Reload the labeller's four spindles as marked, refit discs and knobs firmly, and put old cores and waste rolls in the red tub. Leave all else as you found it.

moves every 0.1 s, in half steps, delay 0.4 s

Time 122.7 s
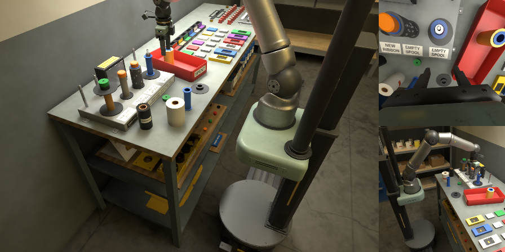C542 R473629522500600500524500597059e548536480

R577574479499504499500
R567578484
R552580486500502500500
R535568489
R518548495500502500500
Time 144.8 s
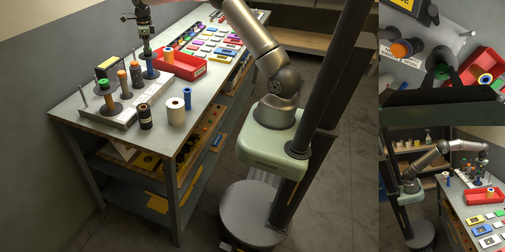C542 R444628530500600500510500599036e525557490

R501500499500604500500
R500500497500604500500
R500500497500602500500
R500500497500602500500
R501500499500602500500
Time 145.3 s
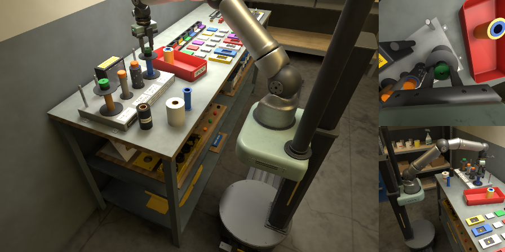C542 R444628530500600500588500547036e522556485

R501500499500602500500
R499500499500602500500
R499500499500602500500
R499500499500602500500
R499500499500604500500e494500489
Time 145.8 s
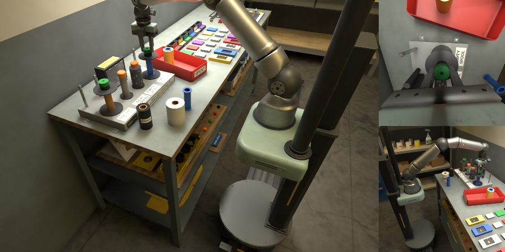C542 R444628530500600500588500453036e519555480

R499500499500604500500
R499500499500586500500
R499500499500546500500
hold
hold
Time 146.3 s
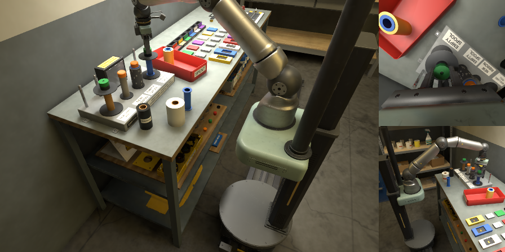C542 R444628530500600500510500400036e516555477

R500500500500500500513
hold
R500500500500496500500
R500500500500464500500
R500500500500422500500
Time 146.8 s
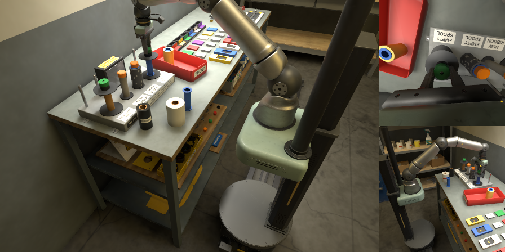C542 R444628530500600500479500402049e515555476

R501500501500402500500
R500500500500398500500
R500500500500398500500
R500500500500398500500
R500500500500398500500
